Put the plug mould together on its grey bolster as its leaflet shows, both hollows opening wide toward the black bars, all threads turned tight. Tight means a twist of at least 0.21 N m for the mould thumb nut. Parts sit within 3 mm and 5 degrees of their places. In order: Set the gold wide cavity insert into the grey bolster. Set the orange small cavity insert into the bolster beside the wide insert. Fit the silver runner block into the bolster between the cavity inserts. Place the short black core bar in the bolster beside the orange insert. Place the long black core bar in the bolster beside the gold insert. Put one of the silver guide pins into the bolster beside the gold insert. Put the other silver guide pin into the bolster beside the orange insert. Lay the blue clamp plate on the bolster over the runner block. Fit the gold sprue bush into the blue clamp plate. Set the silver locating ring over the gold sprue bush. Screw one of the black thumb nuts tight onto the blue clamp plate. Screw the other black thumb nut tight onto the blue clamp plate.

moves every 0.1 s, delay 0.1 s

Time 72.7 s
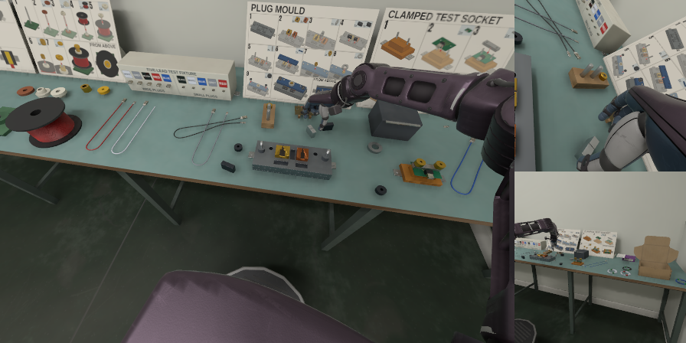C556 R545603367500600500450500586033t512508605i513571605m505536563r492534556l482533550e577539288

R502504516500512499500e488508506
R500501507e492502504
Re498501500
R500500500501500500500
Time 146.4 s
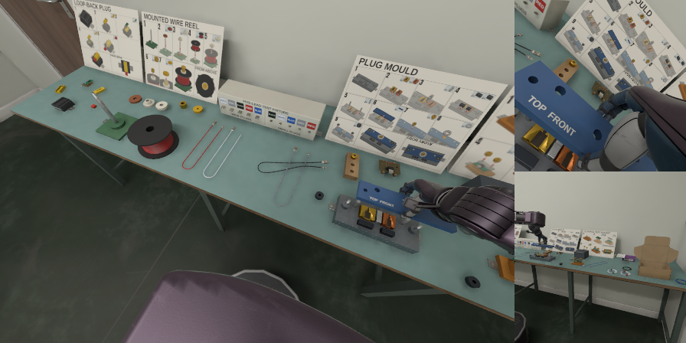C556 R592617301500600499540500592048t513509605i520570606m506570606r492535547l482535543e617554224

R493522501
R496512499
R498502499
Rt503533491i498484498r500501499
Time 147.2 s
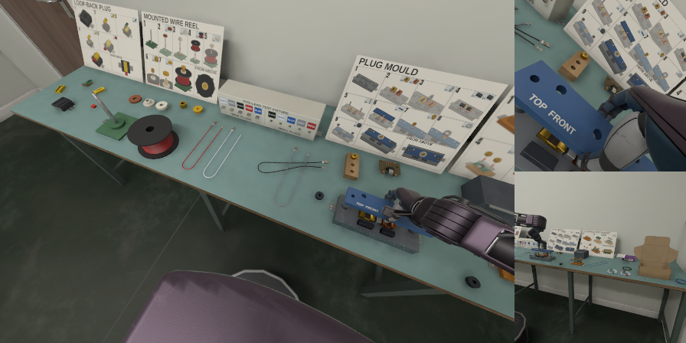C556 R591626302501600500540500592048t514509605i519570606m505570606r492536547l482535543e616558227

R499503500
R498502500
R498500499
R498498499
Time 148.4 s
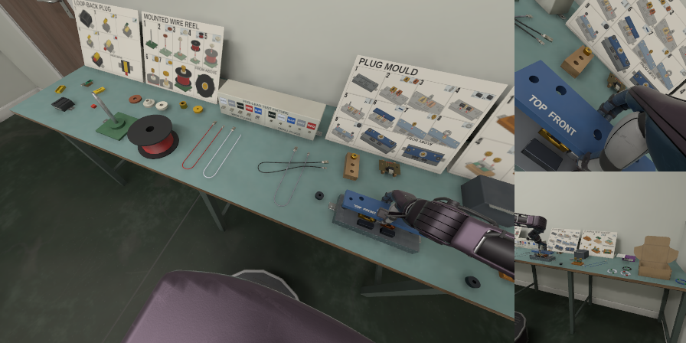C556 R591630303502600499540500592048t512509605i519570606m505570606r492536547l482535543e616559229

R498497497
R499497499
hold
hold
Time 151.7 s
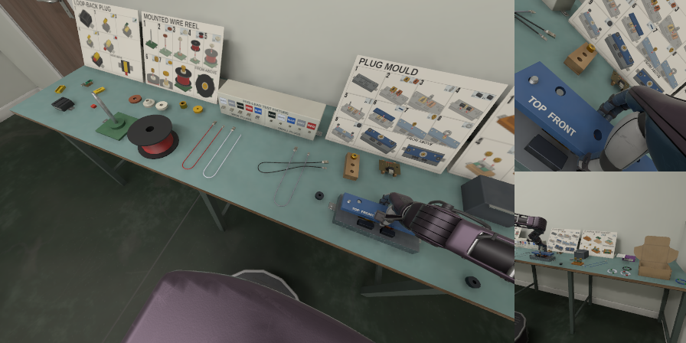C556 R591633302502600499539501592048t512509605i519570606m505570606r492536547l482535543e615561229

R499501499
R498502500
hold
hold
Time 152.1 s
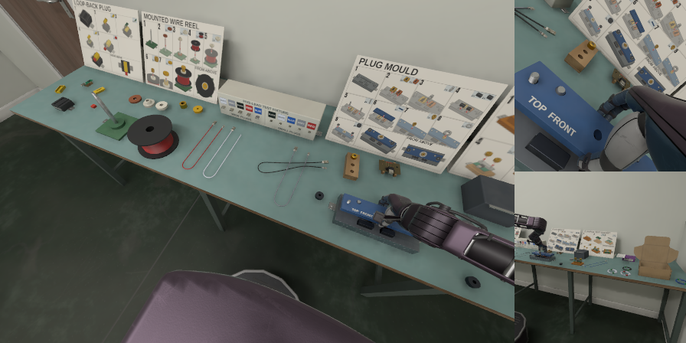C556 R591635302501600499540501592048t512509605i519570606m505570606r492536547l482535543e615562230

hold
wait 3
R499499499t501519497i500491499m500490498
R499498499t500502500i500499500m500499500
Rt500498500i500502500m500502500
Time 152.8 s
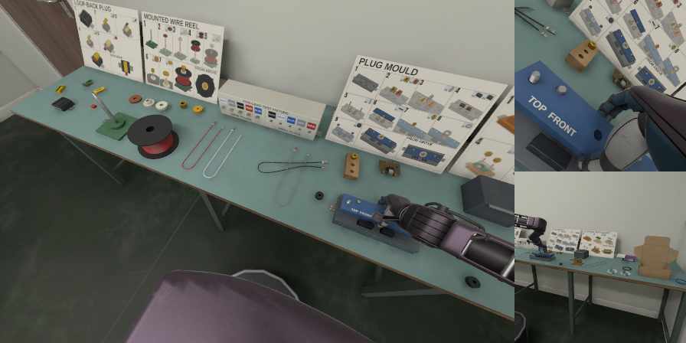C556 R591635302502600499540500592050t512508605i520570606m505570606r492536547l482535543e615562230

Rt500497500i500504500m500504500
Rt500490499i500509500m500509500r500500501l500500501
Rt500492500i500509500r500499503l500500503
Rt500497500i500502500m500502500r500497504l500499503
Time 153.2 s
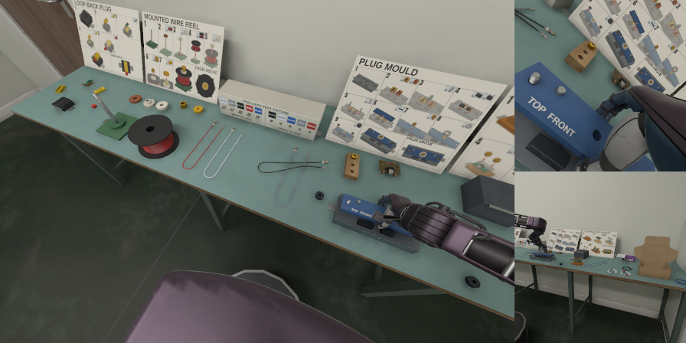C556 R591635302502600499540500592066t512499604i520579606m505578606r492536548l482535544e616562230

Rt501502500m500499499r500498505l501498504
Rm500498499r500499503l500499503
R499501500l500500502
Rt500501500r500500502l500500501
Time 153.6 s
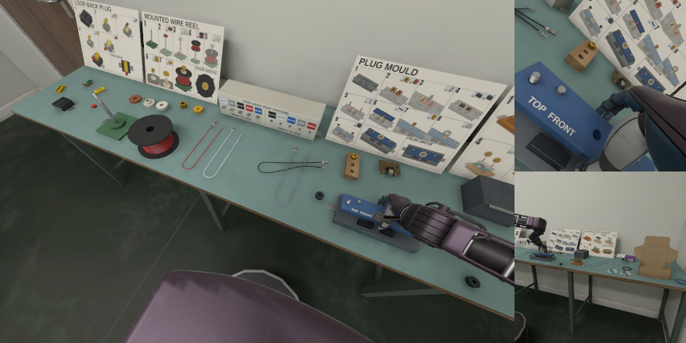C556 R591635302502600499540501592063t513501604i520577606m505577605r492534552l482533548e616562230

Rl500500501
Rr500500502
Rl500500501
Rr500500501l501499501
R500496500
R500491500
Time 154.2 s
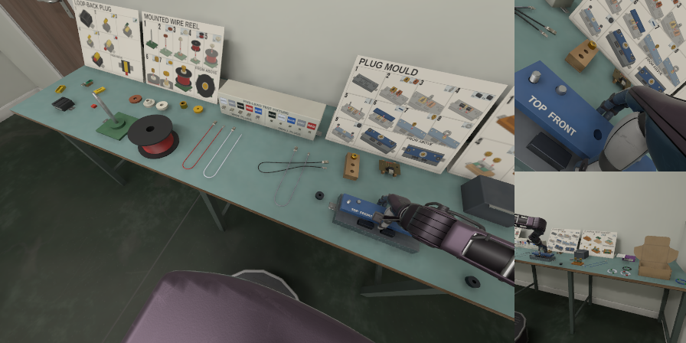C556 R591635302502600499540501592062t513502604i520577606m505577605r492534555l482533550e616562230

R499482502
R498474506500499499500
R498475516500496500500e501487507
R498483529500492500500e499488519
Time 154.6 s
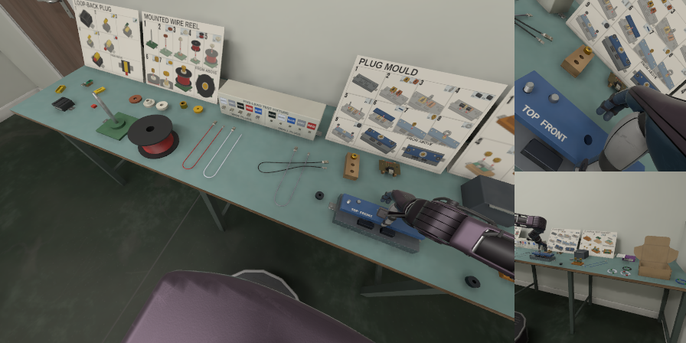C556 R591627304502600499539500592062t513502604i520577606m505577605r492534555l482532550e616558231

R499492541500489500500
R498499549500487500500
R498503554501486501500
R498504555501486501500
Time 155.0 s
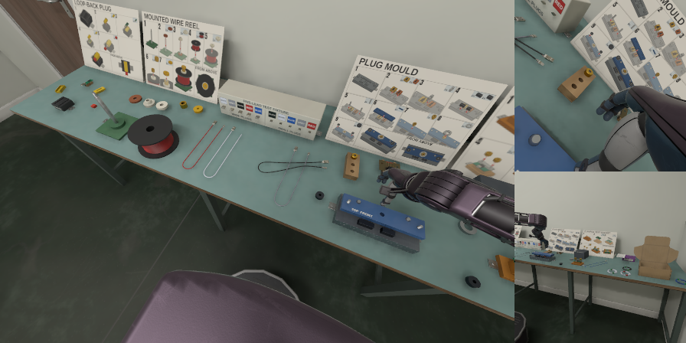C556 R591625321501600498524501597062t513502604i520577606m505577605r492534555l482532550e613556245

R498504555501486500500e482498544
R498505554501486500500e478498545
R498504553501486500500
R498503552501487500500
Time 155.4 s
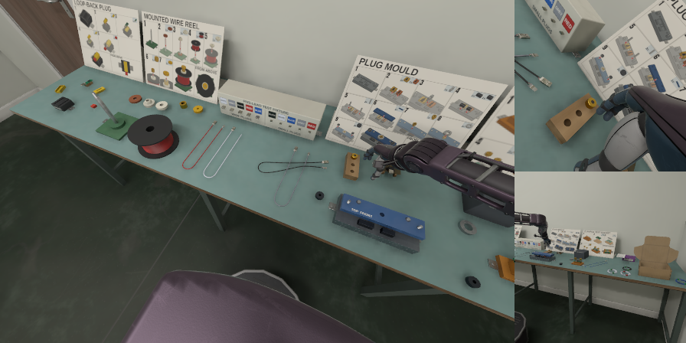C556 R591627344500600499504501600062t513502604i520577606m505577605r492534555l482532550e604556264

R498503543501489500500
R498502530501492500500
R499502516501495500500
hold
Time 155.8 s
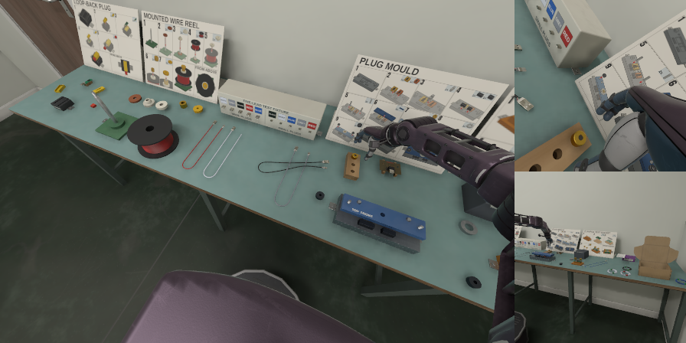C557 R590627360500600500489500599062t513502604i520577606m505577605r492534555l482532550e595562274

hold
hold
R499503500t500507500i500496499m500494500
R499507500t500513500i500490499m500488500
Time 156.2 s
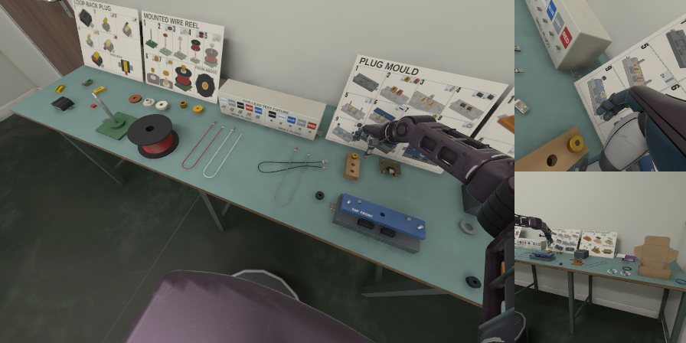C556 R590628361500600500488500599062t513502604i520577606m505576605r492534555l482532550e594562275

Rt500512500i500489500m500488500
R499502499t500504500i500498500m500498500
Rt501517497i500491499m500492498r500500499l500501499
R499502499t500503500i500495500m500497500r500500501l500501500
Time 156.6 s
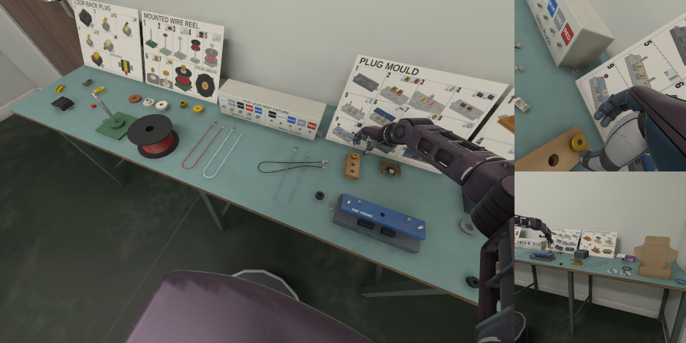C556 R590630360500600500488500599040t513514604i520568605m505566605r492534555l482532550e594564275

R498510499r500500501
R498518499l500500501
R499520499
R499517499
